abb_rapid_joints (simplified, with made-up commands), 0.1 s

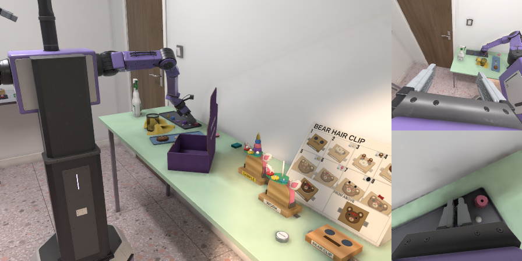R joints 66 109 63 89 33 55 105, 158 -781 23, -16 -59 -79, -97 26 -1, 11. L joints 135 58 88 97 129 79 -61, 438 110 637, 17 -87 -47, -98 -12 -15, 94. Torso joints 756. Base. Camera -1493 200 647, 80 -49 -34, -52 -86 0
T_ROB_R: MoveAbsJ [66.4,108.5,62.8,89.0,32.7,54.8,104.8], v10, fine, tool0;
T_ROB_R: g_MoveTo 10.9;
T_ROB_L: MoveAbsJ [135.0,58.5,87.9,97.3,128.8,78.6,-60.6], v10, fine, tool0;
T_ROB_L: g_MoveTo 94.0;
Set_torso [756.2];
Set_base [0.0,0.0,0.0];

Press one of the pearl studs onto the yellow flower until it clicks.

T_ROB_R: MoveAbsJ [63.0,113.1,70.3,93.7,33.4,58.8,99.8], v300, fine, tool0;
T_ROB_R: g_MoveTo 0.0;
T_ROB_L: MoveAbsJ [135.2,58.4,88.0,97.1,128.8,78.9,-60.6], v10, fine, tool0;
Set_torso [754.7];
Set_base [0.1,0.0,0.0];
